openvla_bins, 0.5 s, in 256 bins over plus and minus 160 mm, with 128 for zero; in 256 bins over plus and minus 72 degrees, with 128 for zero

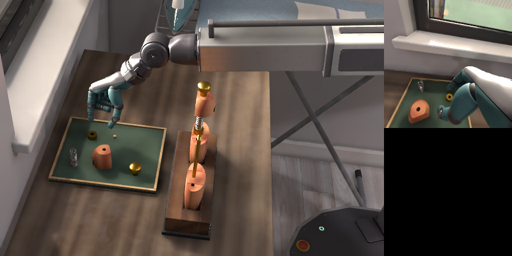R -225 -20 1385, -18 94 29, -91 -27 31, 22, tips 15 19 122, 15 76 123, 6 36 87, -9 31 79, -18 32 71. Base. Camera 1053, 9 -72 -69

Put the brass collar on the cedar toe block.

106 138 163 131 123 133 62 128 128 128 128 128 128 128 128 128 128 128 128 128 128 128 128 128 128
